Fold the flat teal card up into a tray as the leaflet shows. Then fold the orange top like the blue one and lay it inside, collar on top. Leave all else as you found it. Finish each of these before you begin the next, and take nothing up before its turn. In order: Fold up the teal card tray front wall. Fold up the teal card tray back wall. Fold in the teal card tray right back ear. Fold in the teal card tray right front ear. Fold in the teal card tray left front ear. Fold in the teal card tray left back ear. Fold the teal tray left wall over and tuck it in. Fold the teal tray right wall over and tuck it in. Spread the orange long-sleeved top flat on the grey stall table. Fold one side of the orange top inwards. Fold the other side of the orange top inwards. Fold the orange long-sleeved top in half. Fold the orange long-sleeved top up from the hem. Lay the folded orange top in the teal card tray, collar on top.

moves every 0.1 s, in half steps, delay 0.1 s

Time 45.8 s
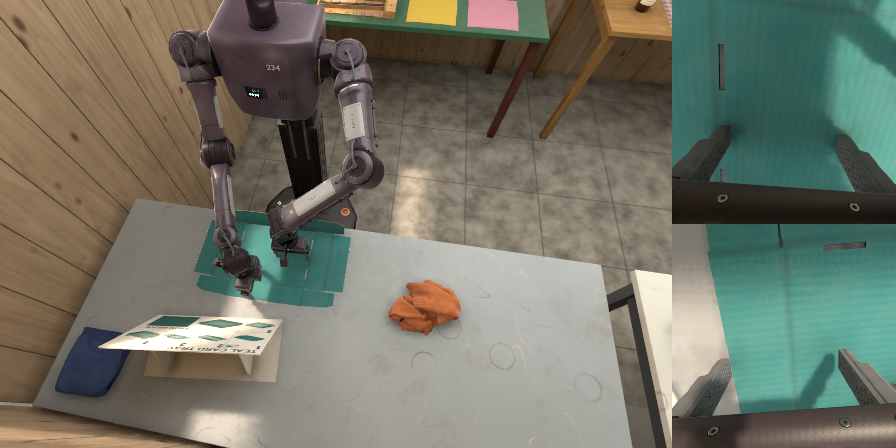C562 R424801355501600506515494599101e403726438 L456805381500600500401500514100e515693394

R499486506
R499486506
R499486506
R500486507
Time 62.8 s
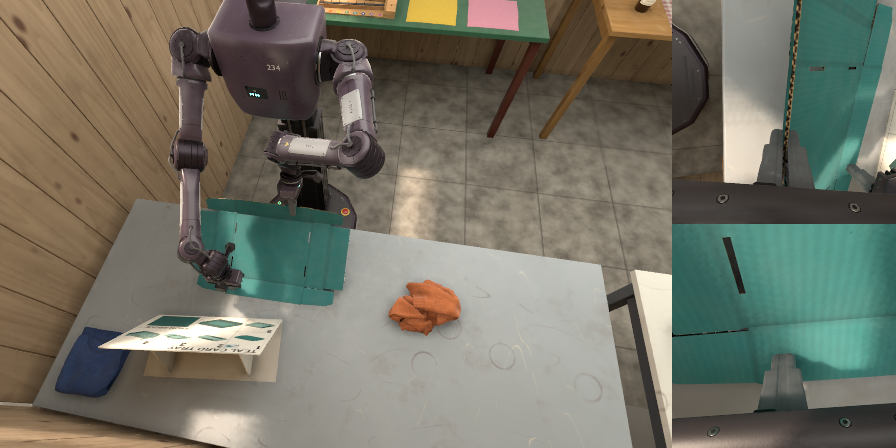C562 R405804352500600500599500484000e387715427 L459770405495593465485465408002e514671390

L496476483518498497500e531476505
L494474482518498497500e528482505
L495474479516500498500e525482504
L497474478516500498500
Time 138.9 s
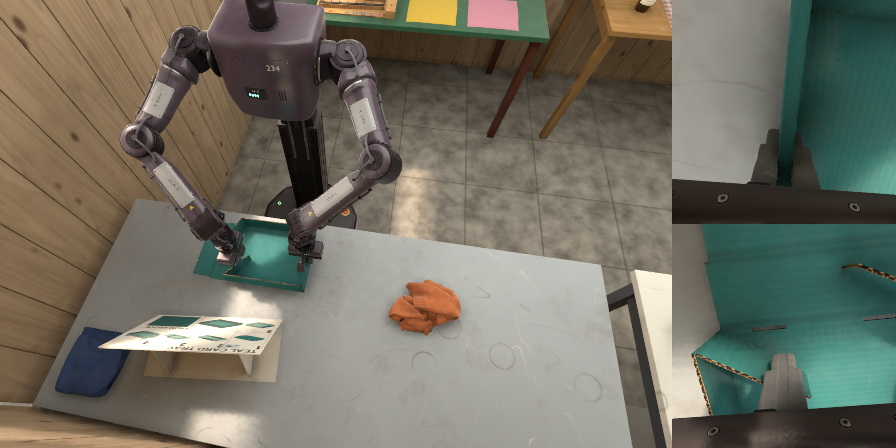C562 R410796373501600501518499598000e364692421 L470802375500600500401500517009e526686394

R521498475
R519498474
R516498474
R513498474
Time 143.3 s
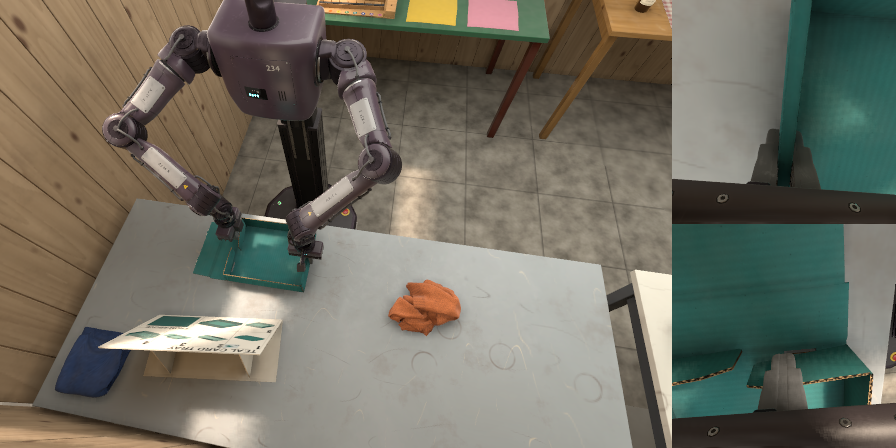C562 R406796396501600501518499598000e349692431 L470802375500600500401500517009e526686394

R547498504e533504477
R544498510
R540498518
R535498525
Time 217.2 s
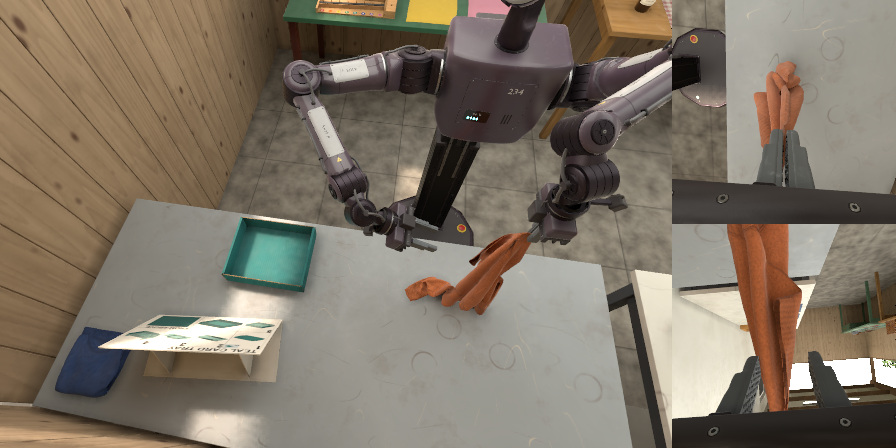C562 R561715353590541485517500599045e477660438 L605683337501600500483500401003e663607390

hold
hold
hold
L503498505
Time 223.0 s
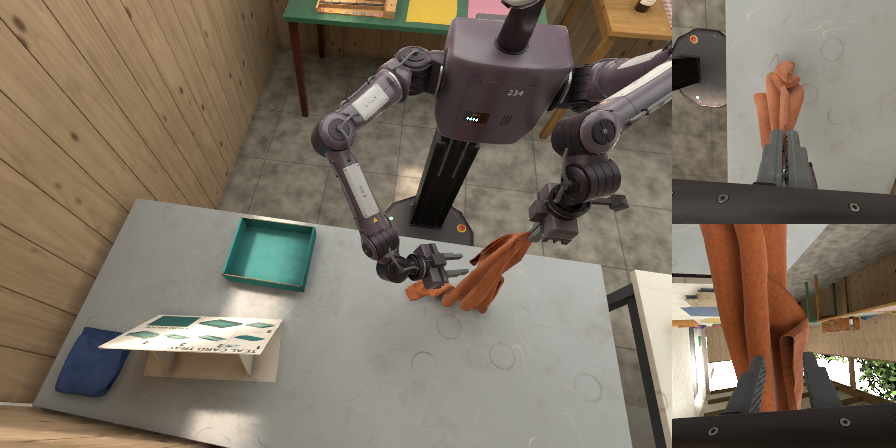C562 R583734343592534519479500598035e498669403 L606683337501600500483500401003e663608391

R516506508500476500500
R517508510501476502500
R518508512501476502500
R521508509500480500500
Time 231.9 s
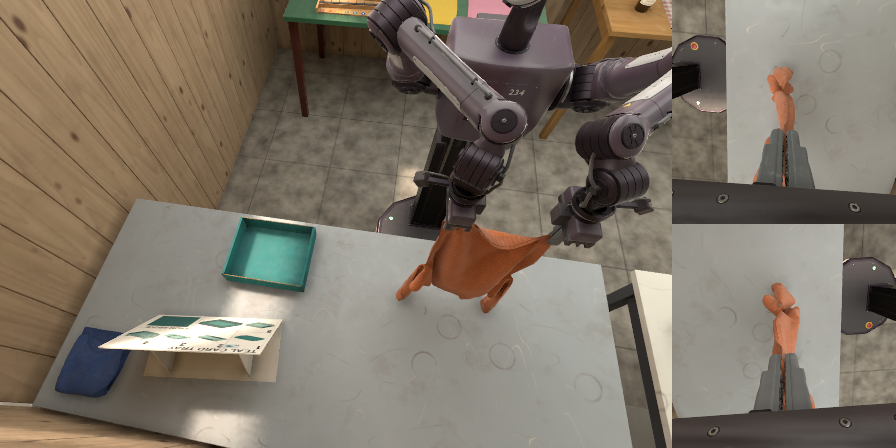C562 R560682345500600500517500599003e529607417 L616683335500600500483500401003e670607392

hold
hold
hold
hold
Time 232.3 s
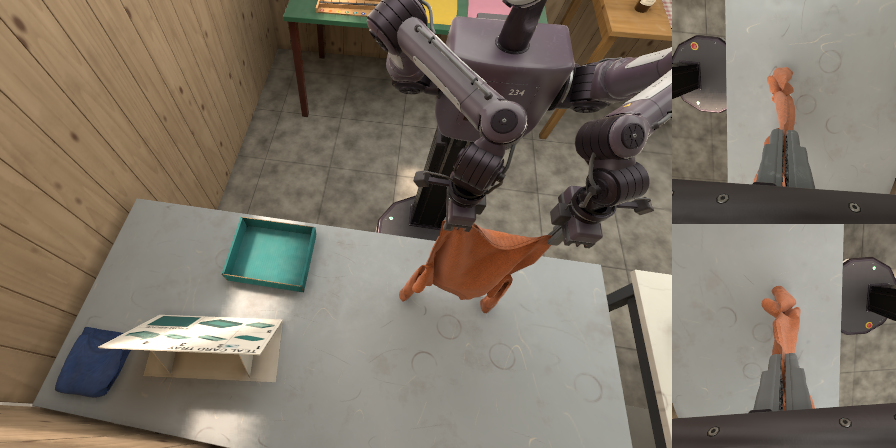C562 R560682345500600500517500599003e529607417 L616683335500600500483500401003e670607392

hold
hold
hold
hold
hold
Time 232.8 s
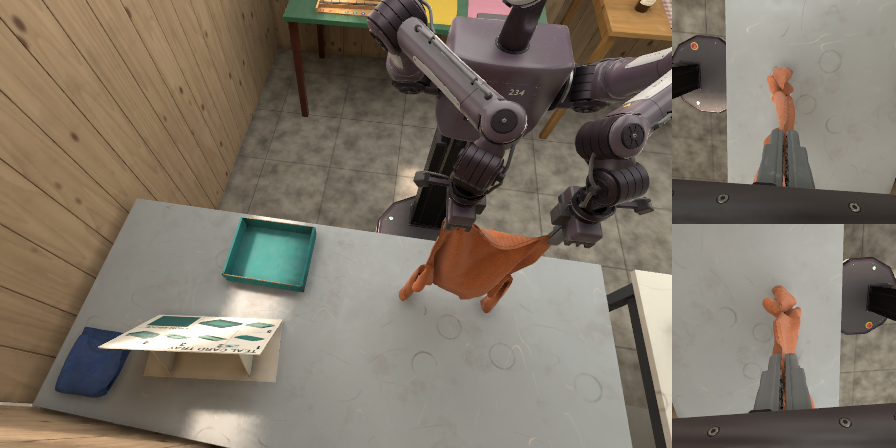C562 R560682345500600500517500599003e529607417 L616683335500600500483500401003e670607392

hold
hold
hold
hold
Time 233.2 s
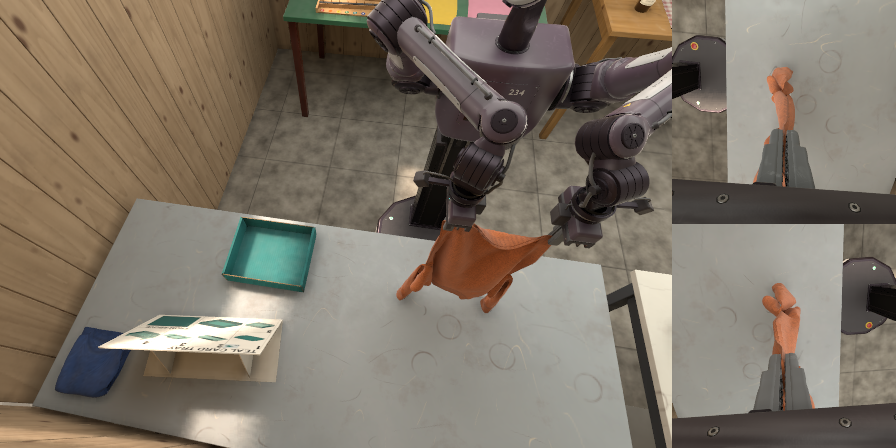C562 R560682345500600500517500599003e529607417 L616683335500600500483500401003e670607392

hold
R496484488494500502500 L497484490494500502500
R491470474490500503500 L496468473488500504500
R490464468487500502500 L494462467487500502500
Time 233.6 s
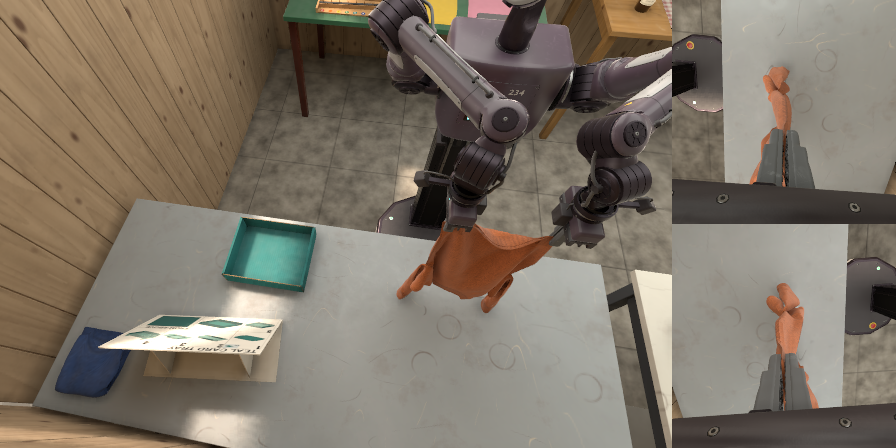C562 R560680343499600497517503599003e530606417 L615681333499600497483497402003e670607392

R490464465485502503500 L495464465487500502500
R489464464485500503500e520494501 L493464463485500503500
R491466463484500502500 L493464463482500503500
R491466463482500503500 L492466461482500503500
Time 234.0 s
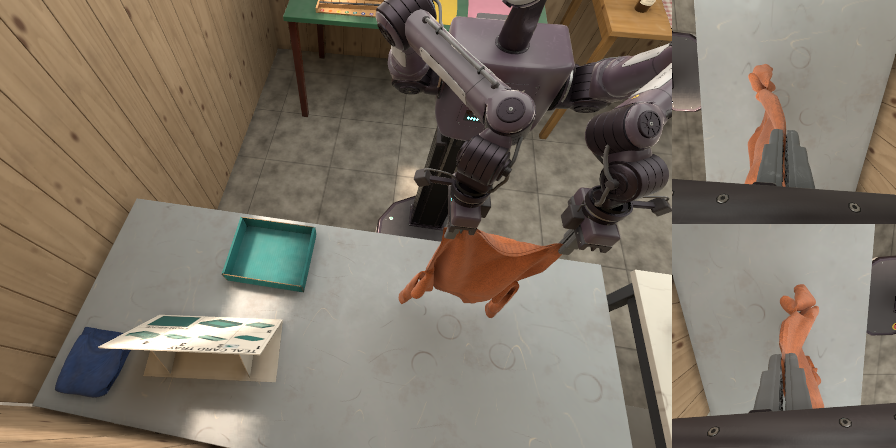C562 R557672334497599487517513598003e533605418 L614673325498599487483486402003e667606393

R489468461483500504500e507510483 L493468459485500503500
R490472458483500504500 L492472457485500503500
R489478454484500502500 L492476454482500503500
R490482451482500503500 L493482451481500504500
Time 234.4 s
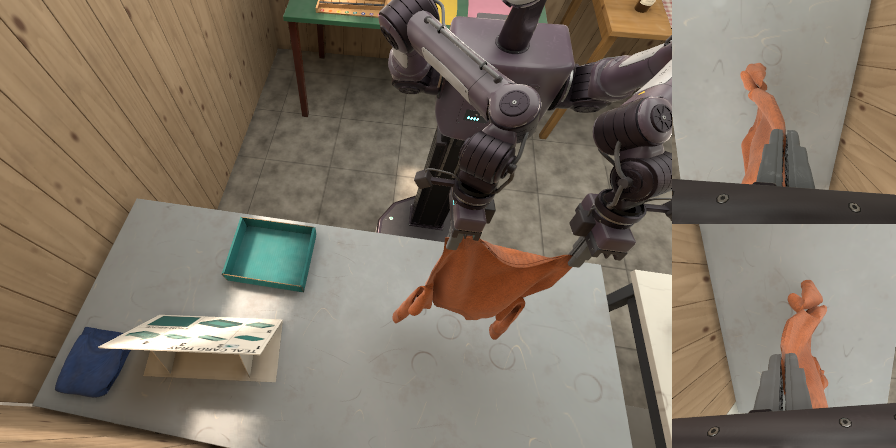C562 R555666325495597475516526595003e534606417 L612666315495597475483475405003e664605393

R490486451481500504500 L493486451481500504500
R491486450481500504500e496520473 L491486450481500504500
R490486448480500502500 L490486448481500504500e490520473
R487490448480502502500 L489488446481500504500e491526467
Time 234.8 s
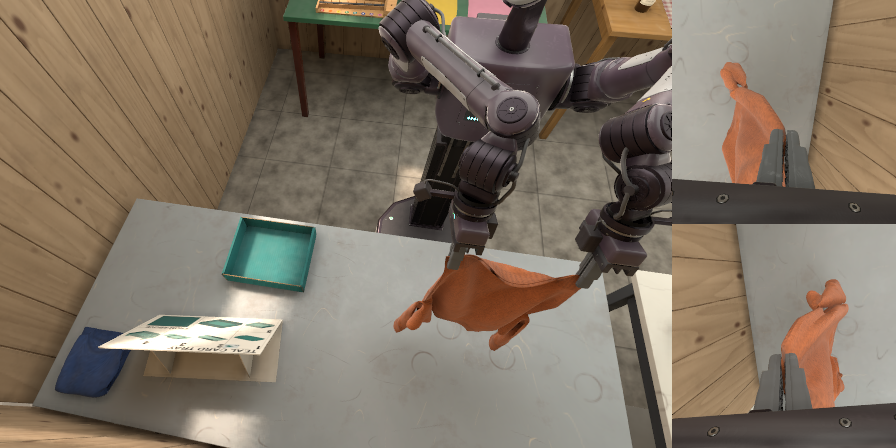C562 R553663313493592462516539591003e535608413 L610663303493592462484461409003e663607391

R488490445481500504500e501524470 L491490445481498504500e489524471
R491488445481500504500e504526468 L491488445481500504500e489522474
R490490448481500504500e505526469 L491490445481500504500e488526472
R490490448482500503500e505528469 L492490447481500504500e486530470
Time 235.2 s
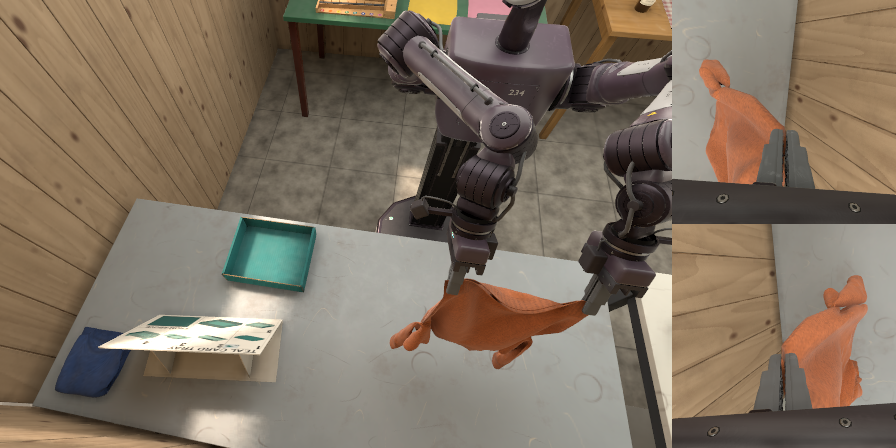C562 R550661299491586449515551584003e534612408 L608661289491586449485449416003e661611385

R490490448482500503500e508526470 L491490450482500503500e486530470
R490490448481500504500 L493492449482500503500
R491492450482500503500 L491492450482500503500
R490492451482500503500e511534467 L493492451482500503500
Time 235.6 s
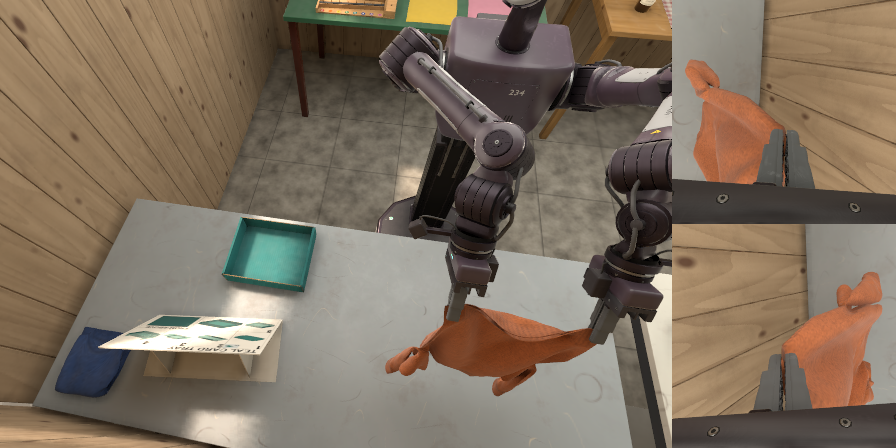C562 R548660287489578439514562577003e535616403 L606660277489578439487438423003e659617380

R489492454482500503500 L493492451482500503500
R490494455485500503500 L491494453482500503500
R492494454485500503500 L490494455485500503500
R492494454485500503500 L493494456485500503500
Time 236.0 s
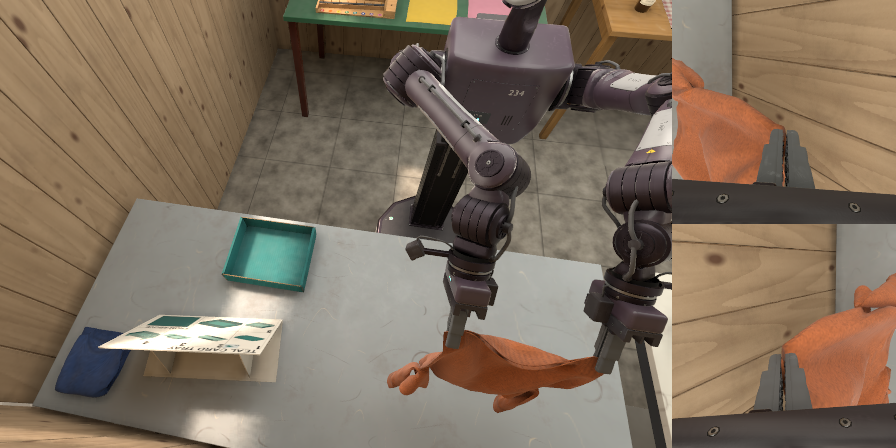C562 R546658275487571430512571569003e537622398 L604659265488570430488429431003e656621377

R493494459485500503500 L494494457485500503500
R497496478 L497496475
R499498498496500501500
hold
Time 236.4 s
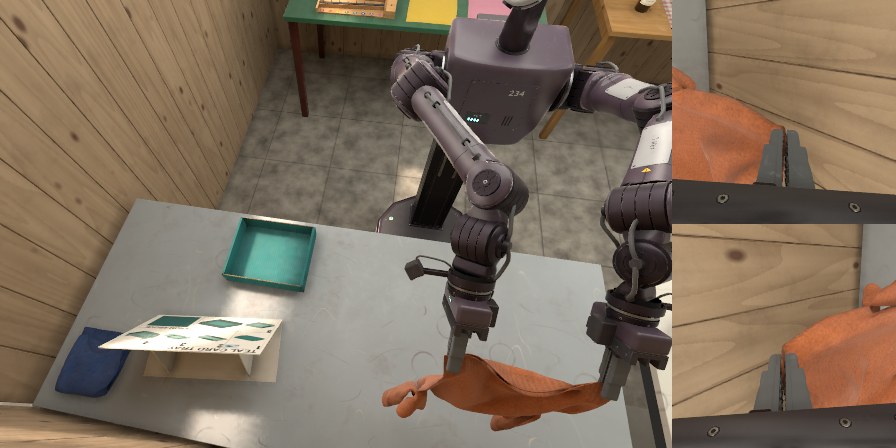C562 R545658267486565425511576564003e541627394 L603658257487565425489424436003e652625374

hold
hold
hold
R500504503 L501504502
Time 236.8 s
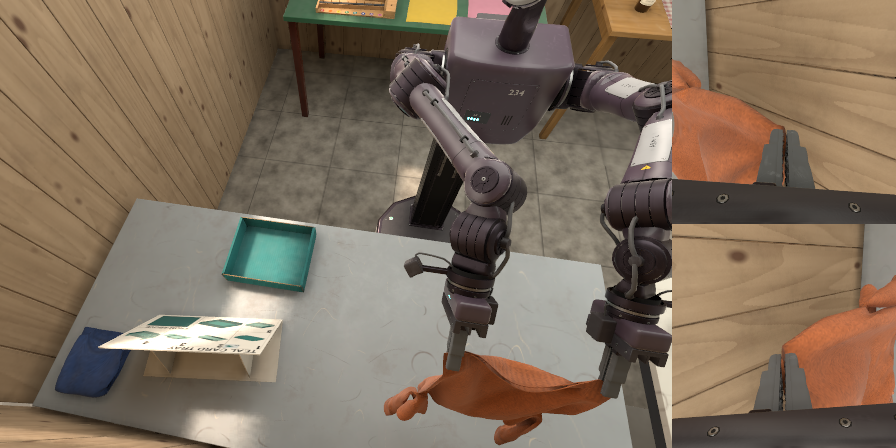C562 R545657268486564425511577563003e540627394 L603658258487564425489423437003e652625374

R498504504
L501500504
hold
hold
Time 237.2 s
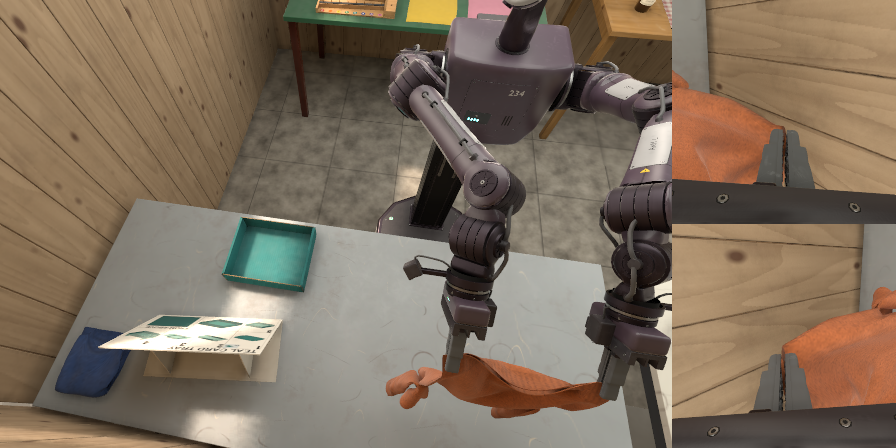C562 R544658267486564425511577563003e540627394 L603658257487565425489424436003e652625374

hold
hold
hold
hold
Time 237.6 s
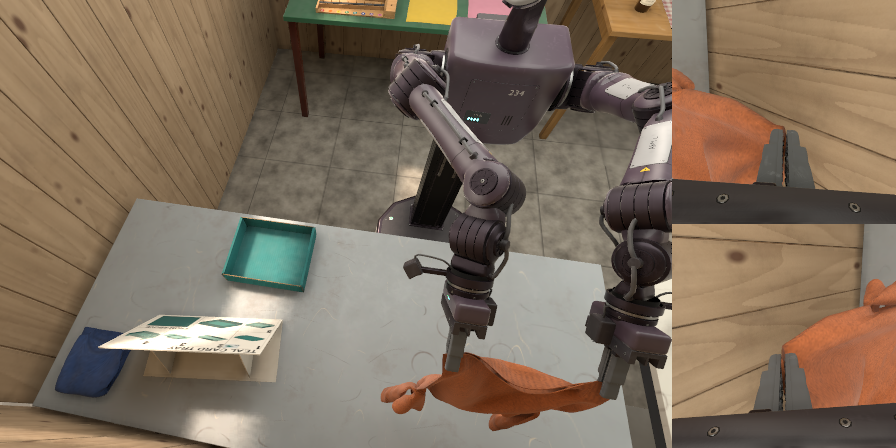C562 R544658268486564425511577563003e540627394 L603658257487564425489424436003e652625374

hold
hold
hold
R499498506
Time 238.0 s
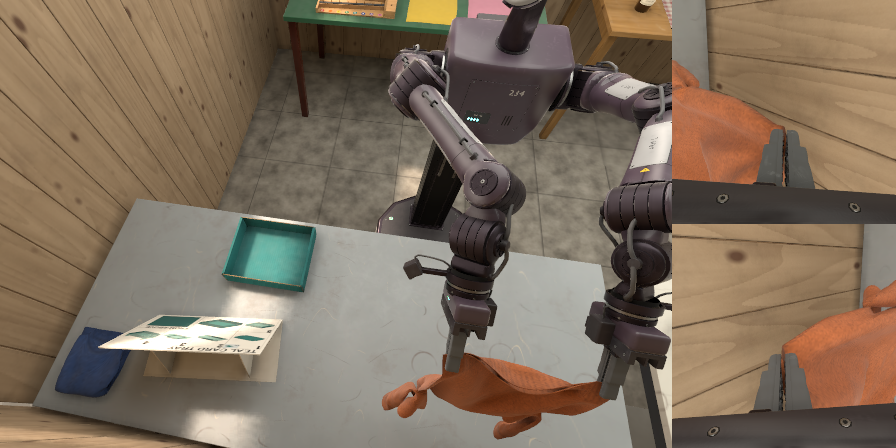C562 R544658267486564425511577563003e540627394 L603658257487564425489424436003e652625374

hold
hold
hold
hold
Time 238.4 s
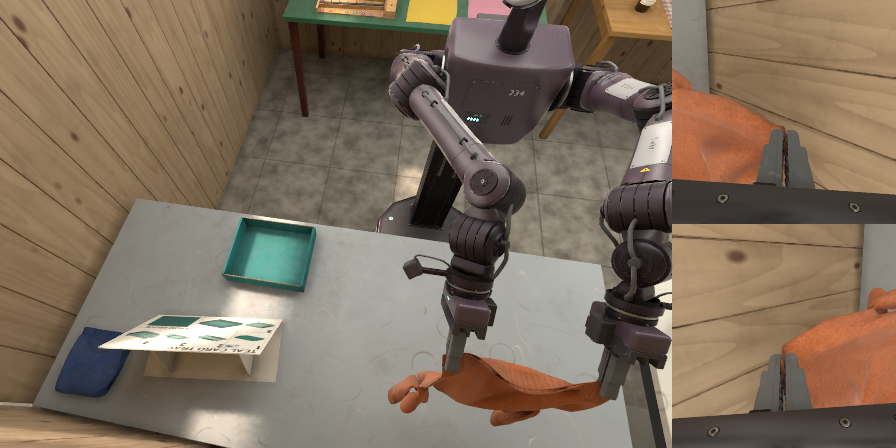C562 R544658267486564425511577563003e540627394 L603658257487564425489424436003e652625374

hold
hold
hold
hold
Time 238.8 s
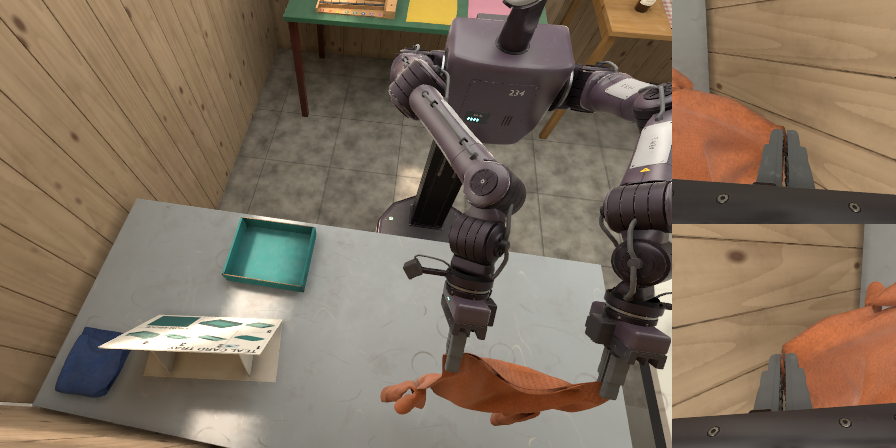C562 R544658267486564425511577563003e540627394 L603658257487564425489424436003e652625374

hold
hold
hold
hold
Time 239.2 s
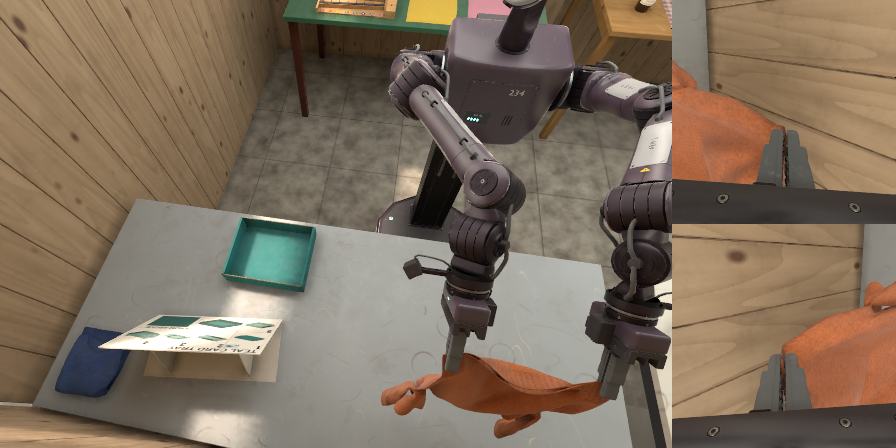C562 R544658267486564425511577563003e540627394 L603658257487564425489424436003e652625374

hold
hold
hold
hold
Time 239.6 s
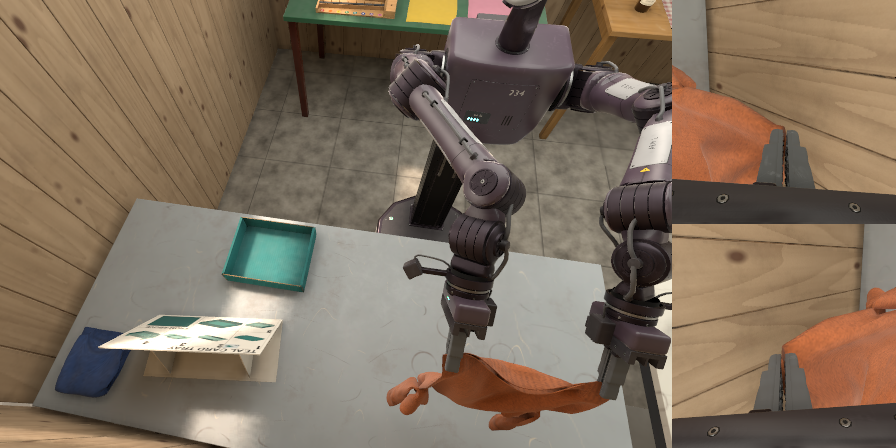C562 R544658267486564425511577563003e540627394 L603658257487564425489424436003e652625374

hold
hold
hold
hold
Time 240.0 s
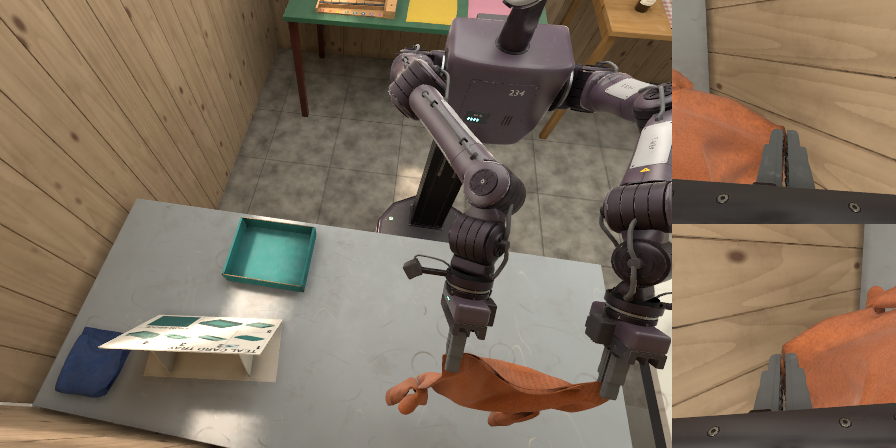C562 R544658267486564425511577563003e540627394 L603658257487564425489424436003e652625374

hold
hold
hold
hold
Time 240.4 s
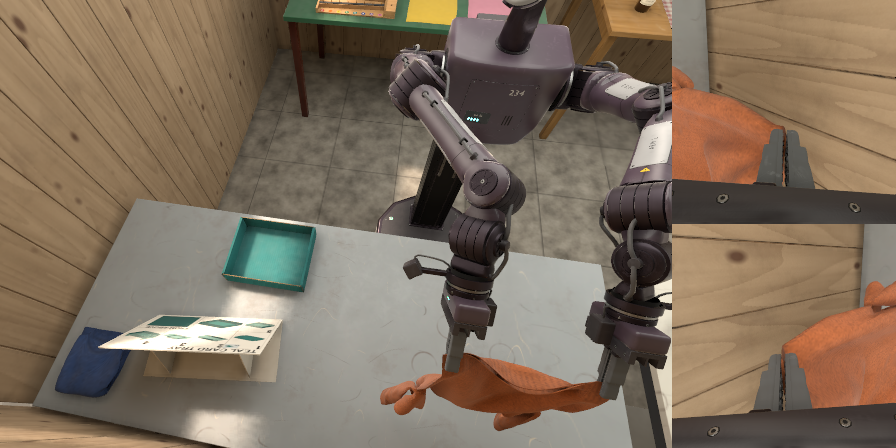C562 R544658267486564425511577563003e540627394 L603658257487564425489424436003e652625374

hold
hold
R502516520503500498500 L504516519502500499500
R504534534508500497500 L508534531506500498500
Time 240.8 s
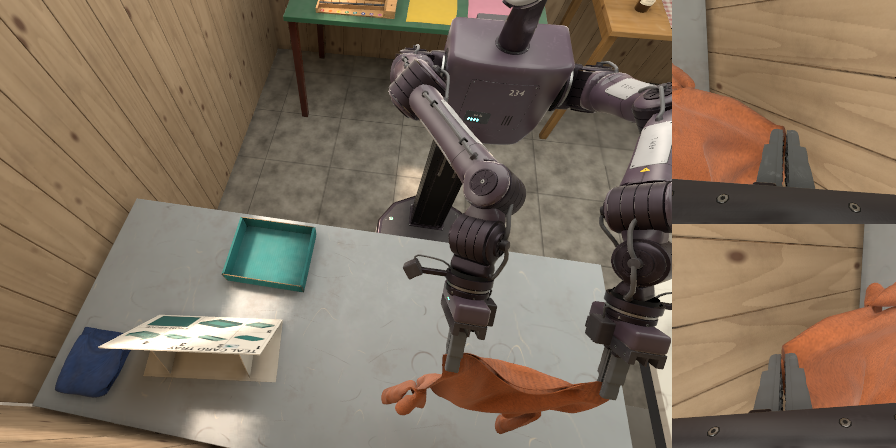C562 R544659268486565425511576564003e540627394 L603659258487565425489424436003e652625374

R505538538509500499500e476510497 L508538536509500499500
R505540538510500497500e480512497 L508538539512500499500
R505542538512500499500 L508540539510500497500
R505542538512500499500 L507542537510500497500
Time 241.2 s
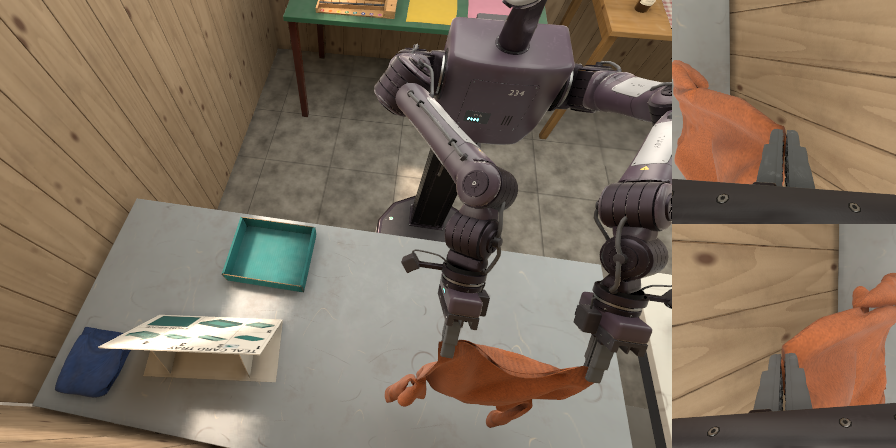C562 R545668275487570430512571569003e533626396 L604668265488570430488429431003e658624374

R506542540510500497500 L508542539512500499500
R507542541510500497500 L509542540512500499500
R506542543510500497500 L510542542510500497500
R507544544510500497500 L508544543510500497500
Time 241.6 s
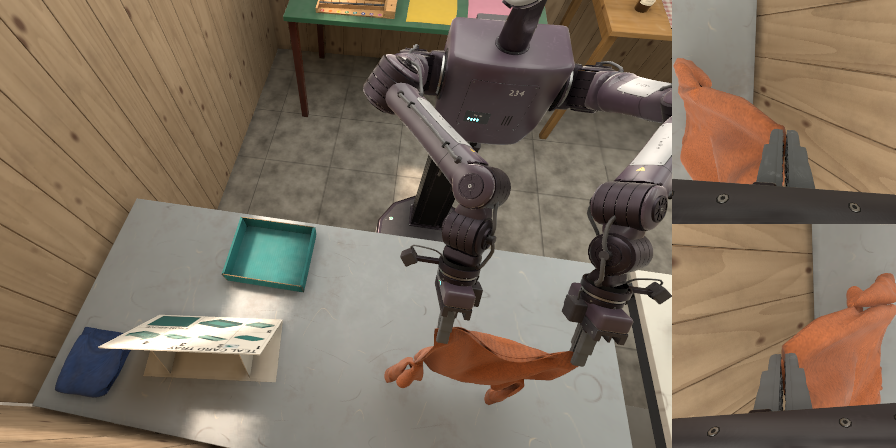C562 R547677283488576436513565575003e527626398 L606678273489576436487435425003e663624374

R507546544512500499500 L507546544512500499500
R505546545513500498500 L510546545512500499500
R508548546512500496500 L511546546512500496500
R509548547510500497500e487506502 L509548547512500496500
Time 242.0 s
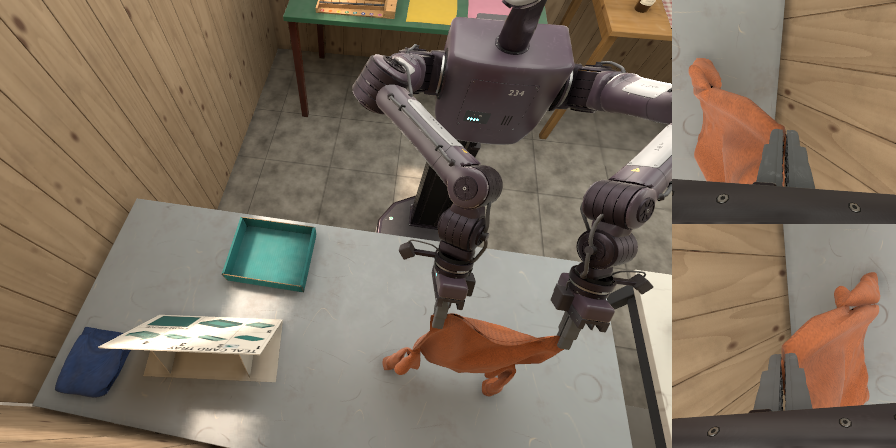C562 R548688293490581443514558580003e522628399 L608688282490581442486441420003e669626374

R507548549512500499500 L507548549512500499500
R507546551513500498500 L509548550512500499500
R509548550513500498500 L510548549513500498500
R507548549512500496500 L510546549513500498500
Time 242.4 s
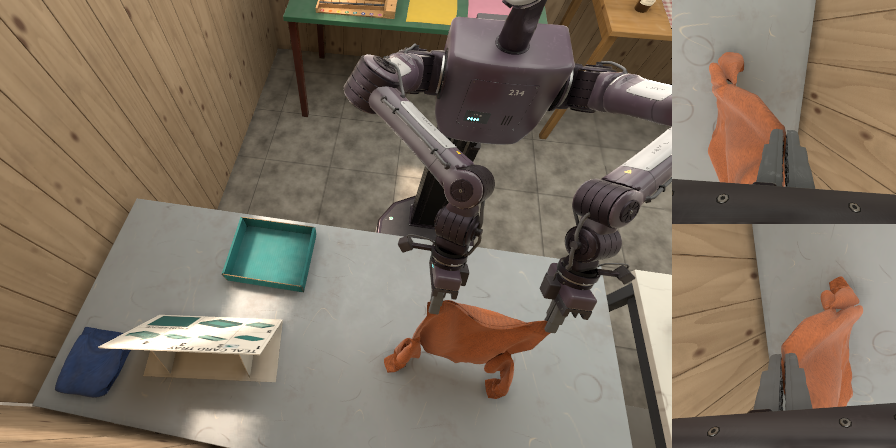C562 R550699303491586450515551585003e518629401 L609699292491586450485449415003e673628373

R507546549512500496500 L510546549513500498500
R509544550513500498500 L507546549512500496500
R509544550513500498500 L507546549510500497500
R509544547510498497500 L509544550512500499500
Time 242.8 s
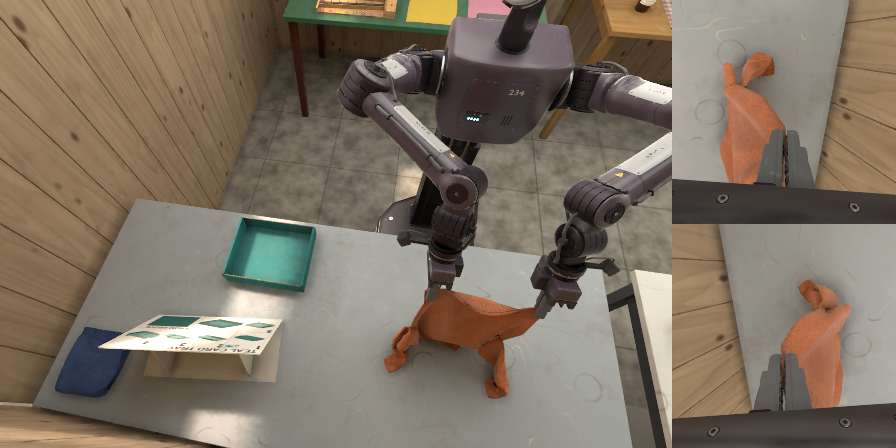C562 R552710313492591458516542589003e514632401 L611710303493590458484457411003e677631372

R509542547510498497500e495510496 L509540547513500498500
R507542549512500499500 L508540546513500498500
R508538546510500497500 L508540546510500497500e502510496
R508538543510500497500 L510538545509500499500e502508496
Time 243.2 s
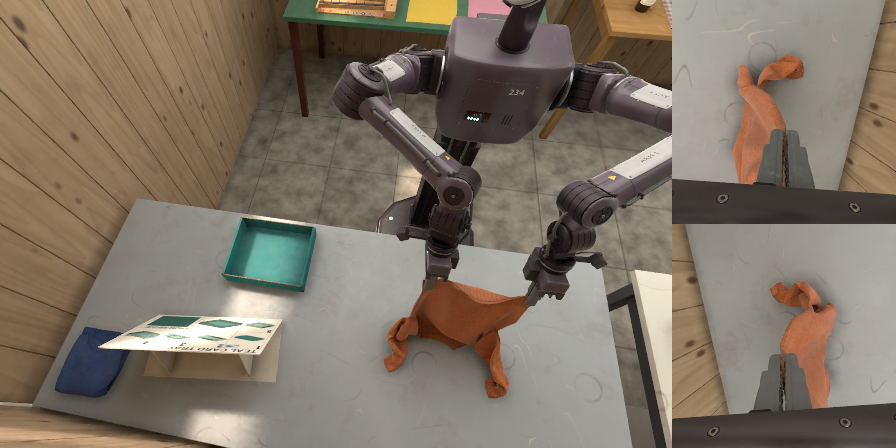C562 R554720323494594466516535592003e511634401 L613720313494594466484466407003e679634371

R508536543510500497500 L508536543510500497500
R507536544510500497500 L508536543510500497500
R506534543509500499500 L507534541509500499500
R506532540509500499500 L506532540509500499500
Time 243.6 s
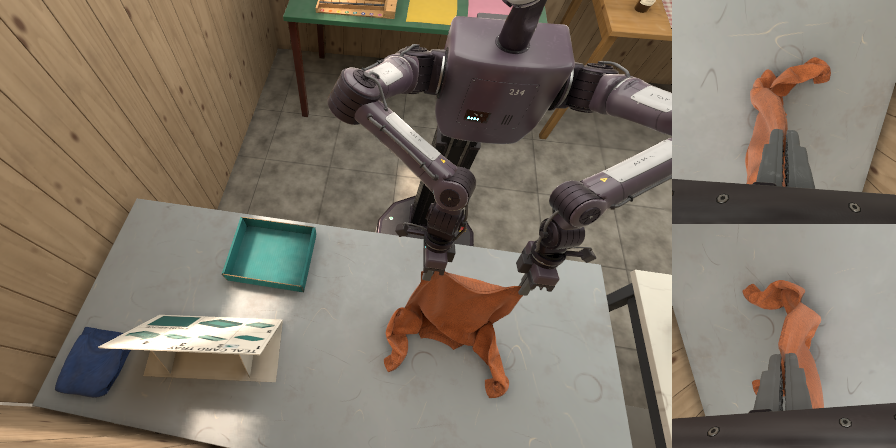C562 R555728332496596473517527595003e509637401 L615728322495596473484472405003e681636371

R507532541509500499500 L507532541510500497500
R508530539509500499500 L508528539509500499500
R505516524507500500500 L505516524
L501504509503500500500
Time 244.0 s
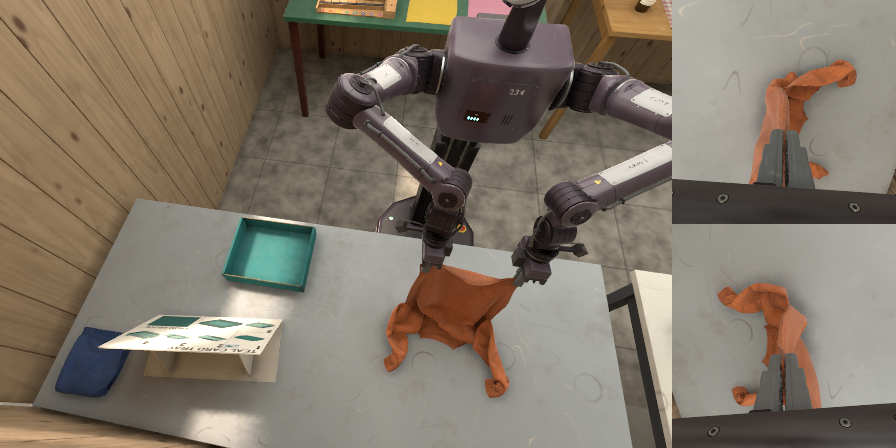C562 R557735340496598479517521596003e507640401 L616735330496598479483479404003e682639370

hold
hold
hold
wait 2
R500496503 L500496503
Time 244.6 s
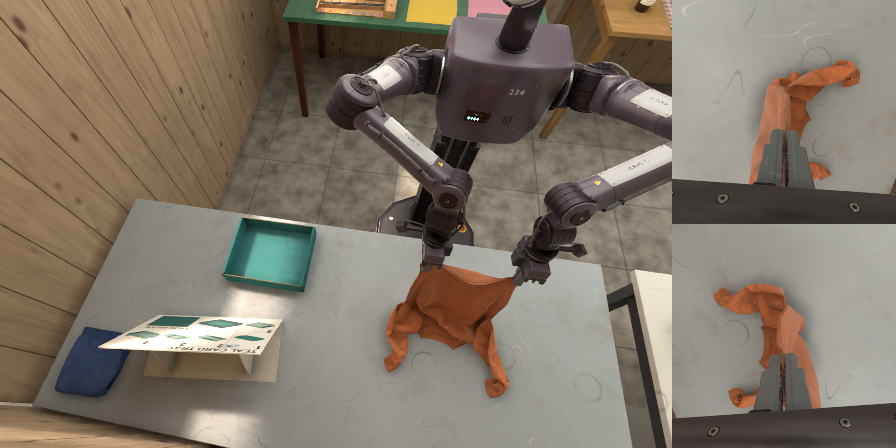C562 R557735340496598480517520596003e508640401 L616735330496598480483479404003e682639370

hold
hold
R501498502
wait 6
R501474504502500499500 L501474504502500499500
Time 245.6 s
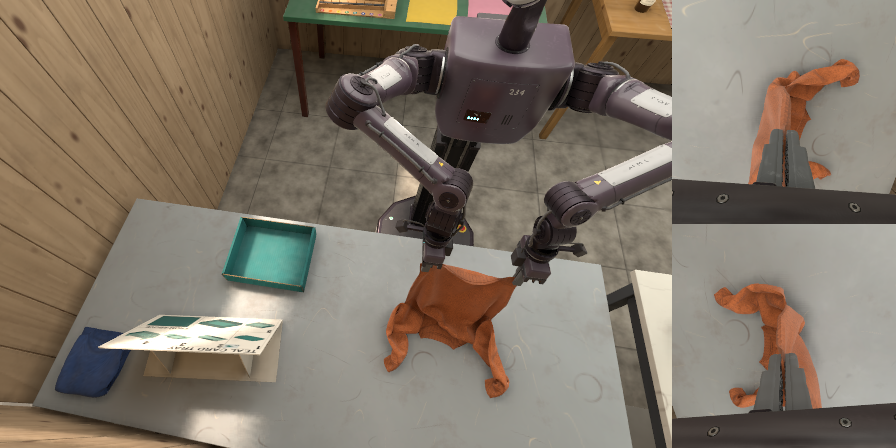C562 R557735340496598480517520596003e508640401 L616735330496598480483479404003e682639370

R500450507504500499500e504476509 L502450506e498476511
R501442512504500499500e508470511 L503442510504500499500e499472513
R502444513504500499500 L503444515506500498500e498476511
R504446512506500498500 L503444515506500498500e498478511
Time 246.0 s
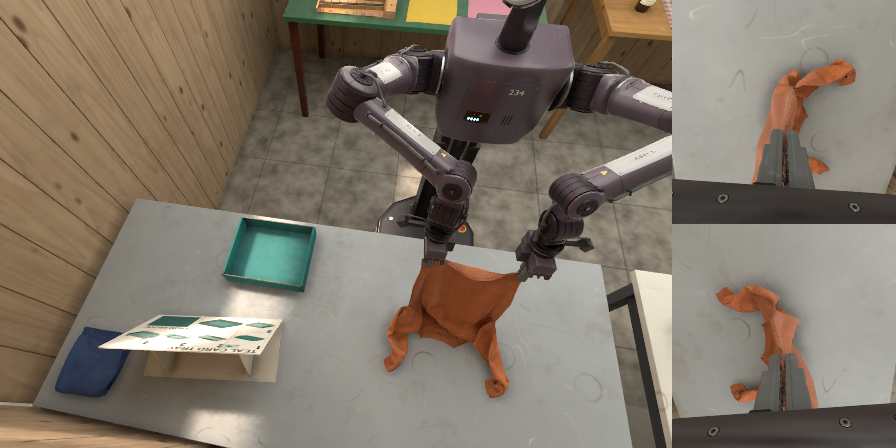C562 R557726341497598482517518597003e508636403 L616726331497598481483481403003e683635372

R502446513506500498500 L502446513504500499500e498480511
R503446518504500499500e510468515 L502448516504500499500e498478514
R504446519506500501500e517458517 L502446520506500498500e493468517
R505446524507500500500e520456518 L503446522506500498500e491462521
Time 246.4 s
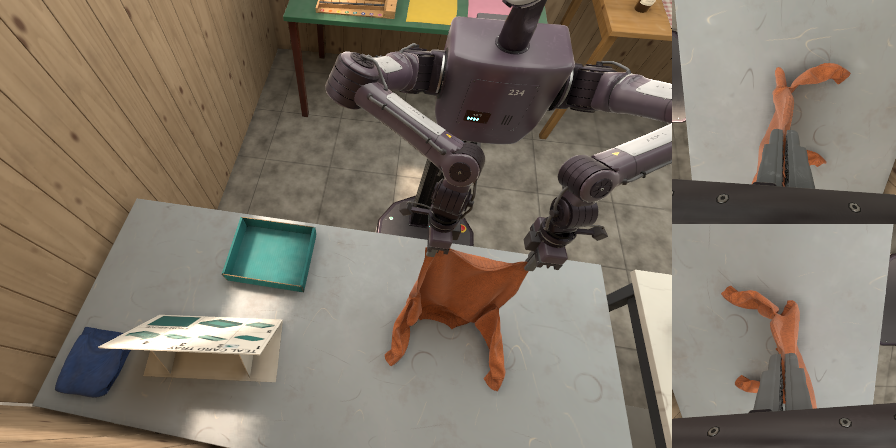C562 R557714344498599485517515597003e508629407 L616715334497599485483485403003e684629376

R505446524506500498500e518460522 L505448524507500500500e493466522
R505450524506500498500e515468521 L506450525507500500500e495468523
R505452524506500498500e517468520 L506450525506500498500e492464527
R504452527507500500500e518466522 L504452527506500498500e489462530
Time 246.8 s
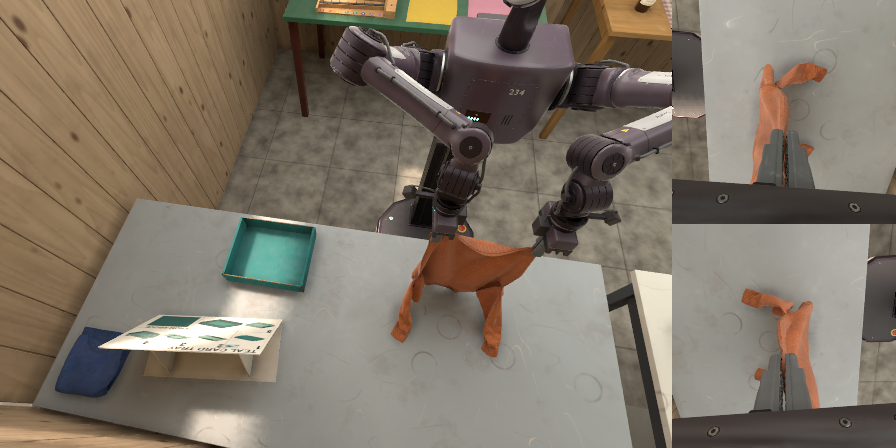C562 R558703349498599490517510598003e511620412 L617703338498599490483490402003e684621381

R504452529507500500500e516470523 L504452529506500498500e490464531
R506452533506500498500e518466529 L506452533506500498500e492472527
R507452537507500500500e519468531 L507450537509500499500e493470532
R508448543509500499500e514474527 L508450543509500499500e492466537
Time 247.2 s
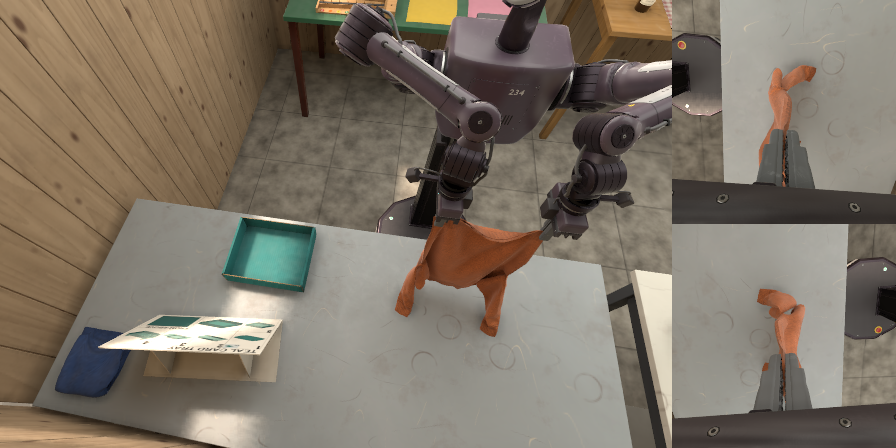C562 R559692355499600495517505598003e514613419 L618692344499600494483494402003e683613389

R509448550510500497500e515472531 L509448547509500499500e497472534
R509450555509500499500e518470539 L509448555510500497500e502480530
R510452559509500499500e515474538 L510450559510500497500e499476540
R511452564510500497500 L511454561509500499500e499472547
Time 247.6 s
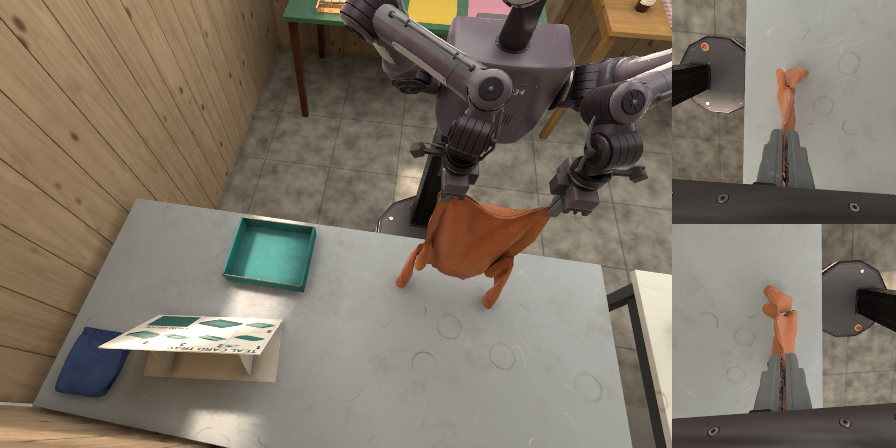C562 R561681365500600501517499599003e517606428 L620681354500600501483501401003e684607397

R511456564510500497500e512480538 L512458565509500499500e503478542
R511464564510500500500e516478543 L513464567510500497500e507486534
R512470565510500500500e511484539 L513470564510500497500e505486538
R512478565510500497500e498494531 L512478562510500497500e506486543
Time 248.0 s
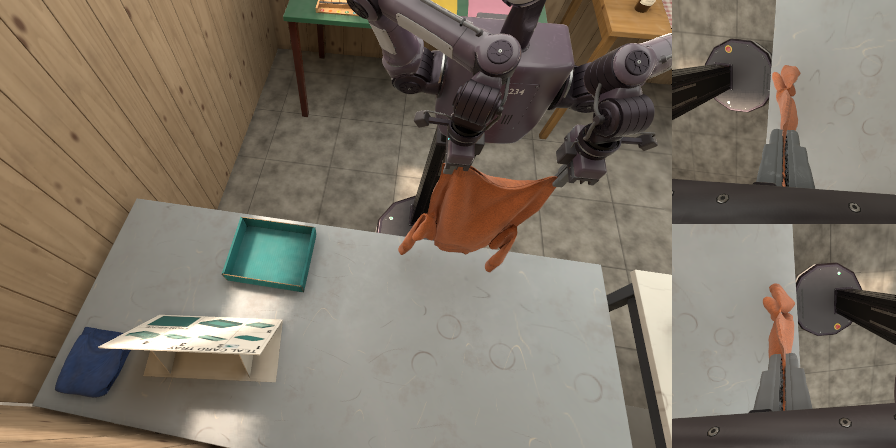C562 R563672379501600508517492598003e518601438 L623672368501600507483507402003e686602407

R512486565510500497500e490500524 L512488565510500497500e512494531
R511498571513500498500e486504518 L511496571513500498500e520504515
R513506574515500497500e478510513 L512506575515500497500e526510506
R514514576515500497500 L514514576515500497500
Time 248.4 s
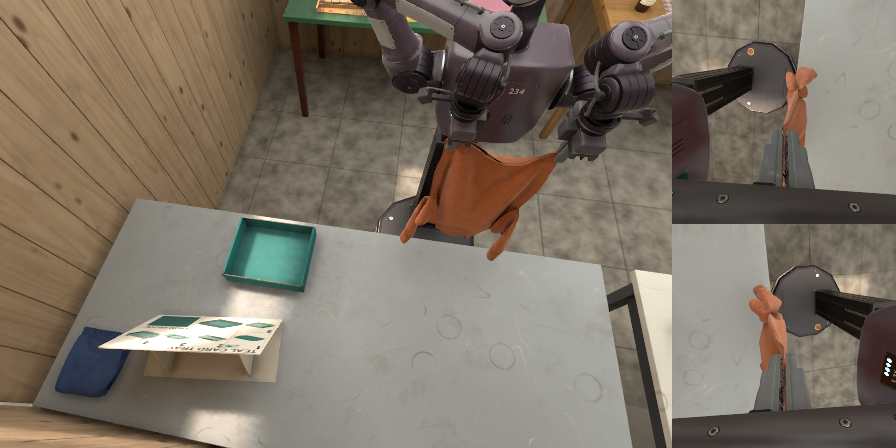C562 R565669393503599516517484597003e516601445 L625669383503599515483515403003e690601415

R513520574515500497500 L515520573515500497500
R512524558513500498500 L510524556514500500500
R507526537513500498500 L505526538513500498500
R504530519510500497500 L502530520509500499500
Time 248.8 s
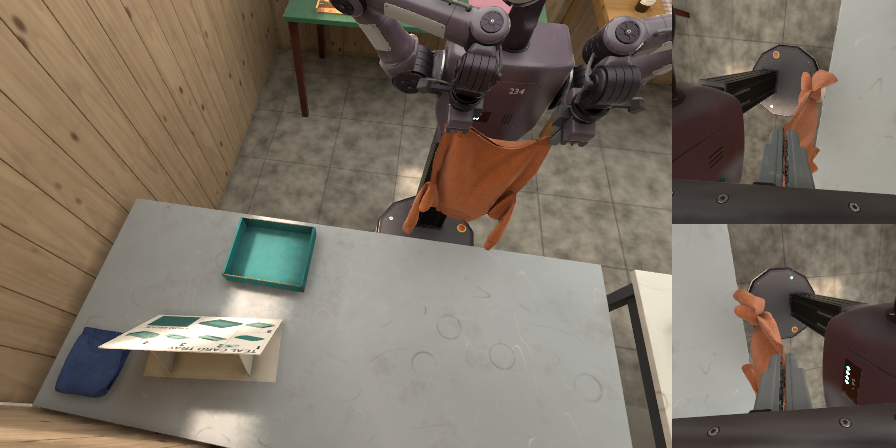C562 R568673408504597525517474595003e508606445 L628673398504597525483525405003e697606412

R502532506 L500532507506500501500
R502536503502500499500 L500536503503500500500
R502542506502500499500 L501542504502500499500
R500546507503500500500 L502546506503500500500
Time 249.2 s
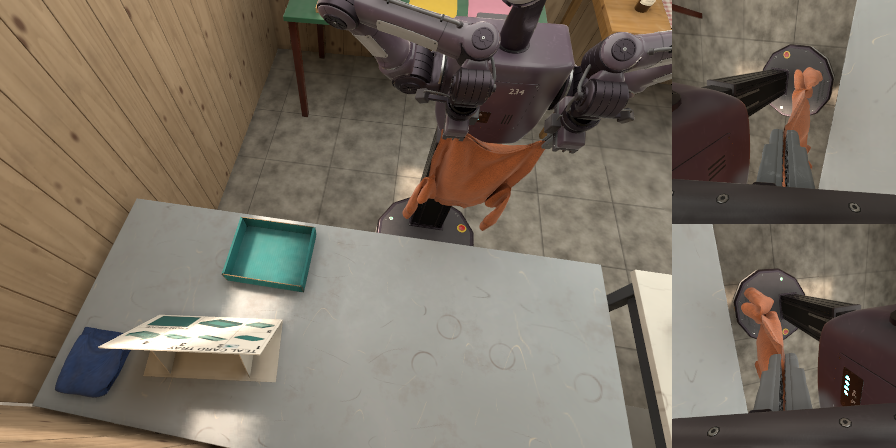C562 R569681410505595530516469594003e504610440 L628681400505595530484531406003e700610406

R501548504 L501550504
R501552502502500499500 L501554502
R501556502502500499500 L501556502502500499500
R500560503502500499500 L500558503
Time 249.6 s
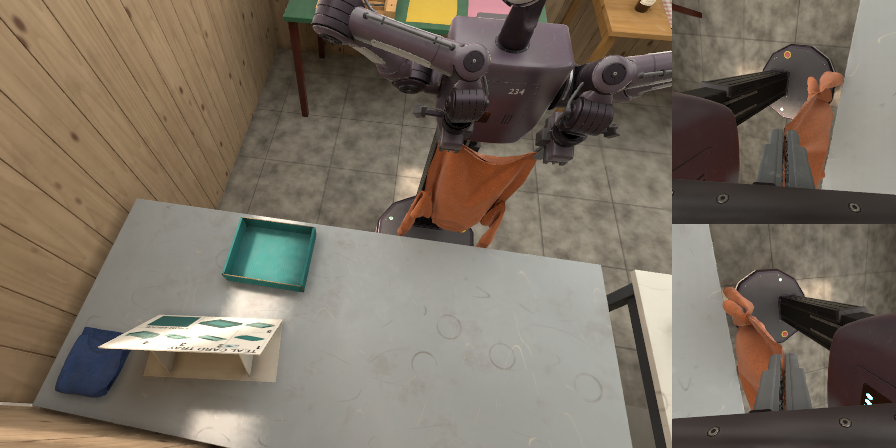C562 R569692411505595532516468593003e501615434 L628692400505595531484532407003e701616399

R498562504502500499500 L501560504503500500500e492516471
R501562504 L501562504e489516471
R501560504 L501562504e484518470
R500536503500500500500 L501538504500500500500
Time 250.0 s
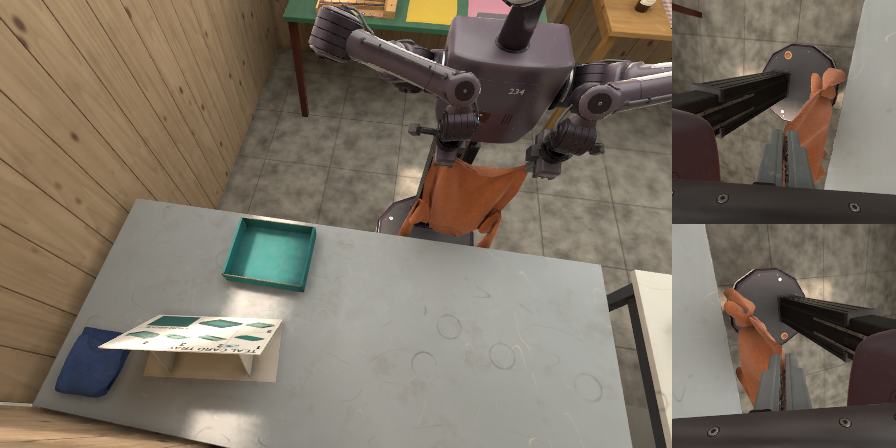C562 R569706411506594534516466593003e499620426 L628706400506594533484534407003e699619392

R501510502
hold
R501498504
L501498502
